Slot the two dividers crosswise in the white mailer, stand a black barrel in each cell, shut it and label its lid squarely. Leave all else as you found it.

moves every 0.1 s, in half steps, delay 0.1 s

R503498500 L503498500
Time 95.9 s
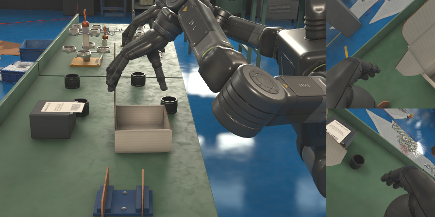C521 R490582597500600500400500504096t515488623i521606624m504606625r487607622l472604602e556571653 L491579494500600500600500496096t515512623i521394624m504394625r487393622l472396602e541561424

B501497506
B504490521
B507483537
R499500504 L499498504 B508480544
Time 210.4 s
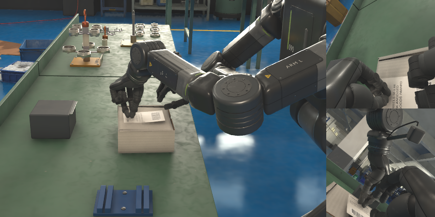C521 R508606540421561493440421488017t515531624i524563625m507562625r490540566l479539559e555606625 L484615538500600500558500419000t515458624i524451625m506451625r490457556l478458551e543575455

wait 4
R500500500
hold
hold
R500500500
hold
hold
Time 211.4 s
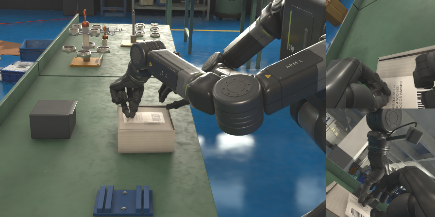C521 R509607540421561493440421488016t515531624i524563625m507562625r490540566l479539559e556607625 L484615538500600500558500419000t515458624i524451625m506451625r490457556l478458551e543575455

R516492504t500494500i500506500m500506500e499498501
R527488515500500497500t500489500i500511500m500512500e503496511 L503506500
R517494545496498490500t500487500i500513500m500514500e513480552 L503494500
R493500575493494482500e520456593 L506482500500502500500
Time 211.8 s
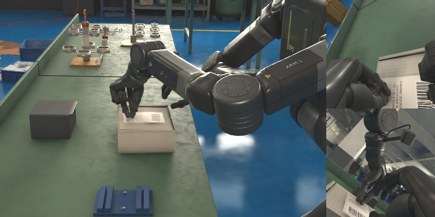C521 R512605542422562493439422488031t515524624i524570625m507570625r490540566l479539559e556606626 L484615538500600500558500419000t515458624i524451625m506451625r490457556l478458551e543575455

R464498588493490476500t500495500e517428613 L523474503
R444494585494490475500e513410609 L541478504
R437486584496494473500 L544494504
R445480584500498475500 L535514501
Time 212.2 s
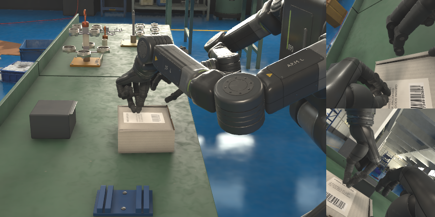C521 R503606560435574485427433488045t515517624i524577625m507577625r490540566l479539559e559593647 L489611539500600500557500418000t515458624i524451625m506451625r490457556l478458551e543574453

R462476592504502479500 L523526500
R483476596506508483500 L510524499
R499478595506510486500 L504514499t501494498i499503499m500502499r500499499l500500499
R509482585507510490500e548432548 L504504499t501496498i499501499m500501499r500500501l501500500
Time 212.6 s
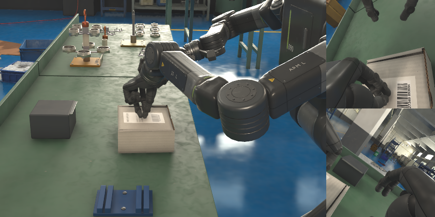C521 R497602580446583489417445489045t515517624i524577625m507577625r490540566l479539559e566575663 L492615539500600500558501418000t515458624i524451625m506451625r490457556l478458551e545576451

R510486566507510493500 L504494499t501491497i498503498m500503498l501501501
R507490544504508496500 L507480499t501490496i498504498m500504498
R503494520 L524472498t501490497r500500499l501500500
R501496504501500499500 L541476501m499504498l500499499
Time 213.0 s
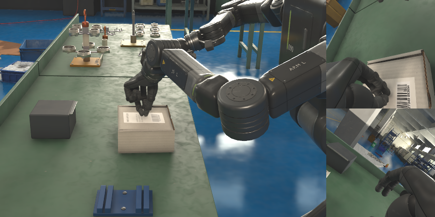C521 R498599593449586495414449492045t515517624i524577625m507577625r490540566l479539559e574564670 L494613539500600500557500418000t515458623i523450625m507451625r490457557l478459552e545576451

L544496501
L535514501
L523526500
L510526499
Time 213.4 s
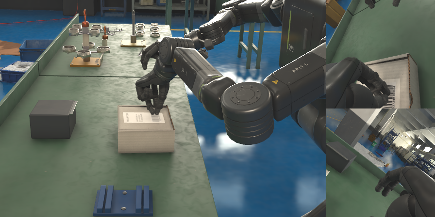C521 R498599593450586495414450491045t515517624i524577625m507577625r490540566l479539559e575563671 L502613540500600500557500418000t515457624i523450625m506451625r490457556l478458551e546577449

L504516499t500498500i500502500m500501500
Lr500500501l501501501
R501500499 Lt501494498i499503499m500503499r500501503l501501502
Lt501492497i499504498m500504498r500501502
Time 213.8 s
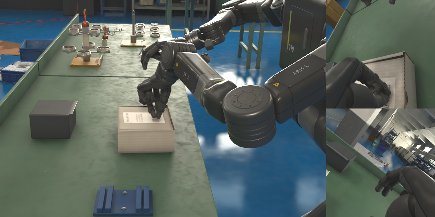C521 R498599593450586495414450491045t515517624i524577625m507577625r490540566l479539559e575563671 L502615540499600501557501418000t515458624i524450626m506451625r490457557l478459551e547578448

hold
Lt501490497i499505498r500500499l500500499
Lt501490496m500504498r500499498
Ll500499499
R500496497
R501496496
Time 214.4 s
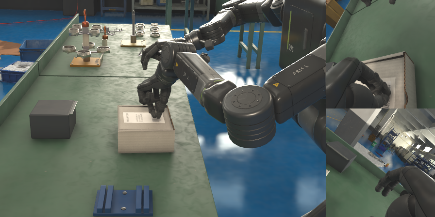C521 R498599593450586495414450491045t515517624i524577625m507577625r490540566l479539559e575563671 L502615540499600501557501418000t515457624i524450625m506451625r490457557l478458552e547578449

Ll500500499
hold
hold
L501492496t501493498i499502499m500501499l500500501
L503476494t500506500i501490501m500489501r500502504l500500503
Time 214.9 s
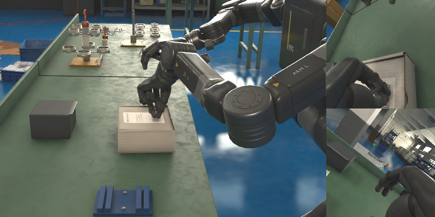C521 R498599593450586495414450491045t515517624i524577625m507577625r490540566l479539559e575564671 L502615540499600500557501418000t515457624i524450625m506451625r490457556l478458551e547578449

L503452483t500521501i501481501m500478501r500504505l501502506e496470484
L508436466t500524501i501478501m501475501r500502505l501502507
L518438442t500520500i499484499m500482500
L525448424i499489499r500500502l500501503
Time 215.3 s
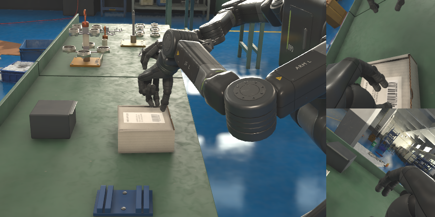C521 R498599593450586495414450491045t515517624i524577625m507577625r490540566l479539559e575564671 L503606535500600500558501418032t515477625i525431626m507428626r490460562l479460557e547573445

L525452415r500500502
L524454416i500497500r500500502
L522456424r500500502
L521460431r500500502
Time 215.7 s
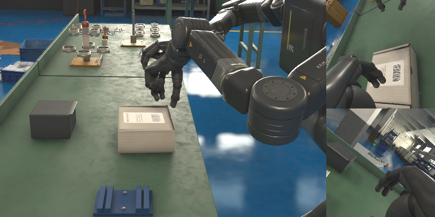C521 R498599593450586495414450491045t515517624i524577625m507577625r490540566l479539559e575564671 L508596518499600501558501418045t515483624i524423625m507423625r490460564l478461559e555568432

L517470446
L511480463
L504490482
hold
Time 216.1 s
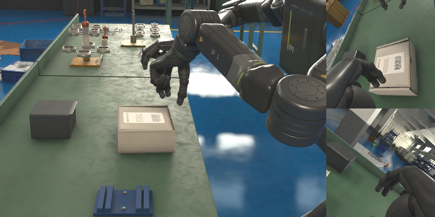C521 R498599593450586495414450491045t515517624i524577625m507577625r490540566l479539559e575564671 L511590508500600501557501418045t515483624i524423625m507423625r490460566l478461559e562565423

L500498500
hold
hold
hold
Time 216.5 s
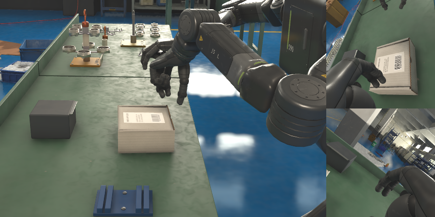C521 R498599593450586495414450491045t515517624i524577625m507577625r490540566l479539559e575564671 L511590508500600500557500418045t515483624i524423625m507423625r490460566l478461559e562564423

hold
hold
L501498499
hold
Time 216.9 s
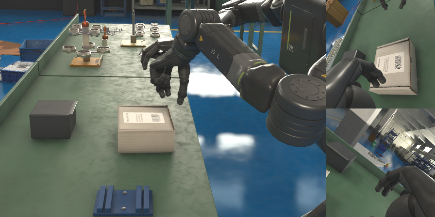C521 R498599593450586495414450491045t515517624i524577625m507577625r490540566l479539559e575564671 L511590508500600500557500418045t515483624i524423625m507423625r490460566l478461559e562564423

hold
hold
hold
hold
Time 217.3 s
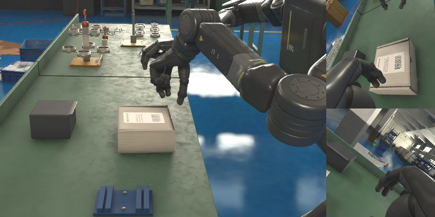C521 R498599593450586495414450491045t515517624i524577625m507577625r490540566l479539559e575564671 L511590508500600500557500418045t515483624i524423625m507423625r490460566l478461559e562564423

done
